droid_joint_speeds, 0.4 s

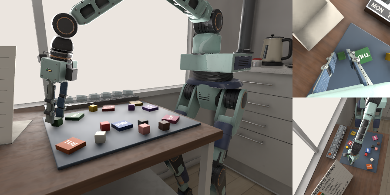R joints -2 68 -20 59 12 45 40, 711 -143 47, 14 -19 -97, -79 -61 1, 38. Torso joints 371. Base. Camera 868 475 235, -66 -72 -23, -74 68 0

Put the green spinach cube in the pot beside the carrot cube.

[0.00, 0.00, 0.00, 0.00, 0.00, 0.00, 0.00, 1.00, 0.000, 0.000, 0.000, 0.000]
